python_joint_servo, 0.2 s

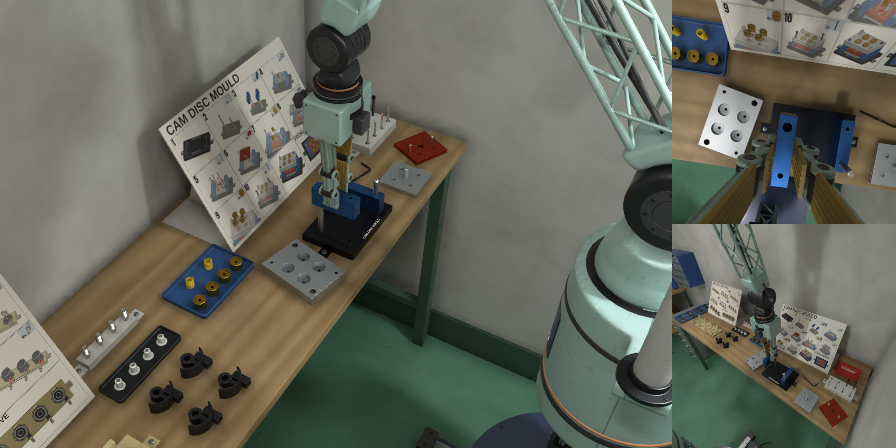R joints 1 36 128 1 17 -3, 624 -13 138, 0 0 -100, 1 -100 0, 23. Torso joints 162. Camera 54 994 1122, 36 -64 -68, -87 -50 1
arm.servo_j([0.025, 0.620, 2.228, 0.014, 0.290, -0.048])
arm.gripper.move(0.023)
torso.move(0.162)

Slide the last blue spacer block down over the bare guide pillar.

arm.servo_j([0.024, 0.665, 2.233, 0.017, 0.239, -0.049])
arm.gripper.move(0.015)
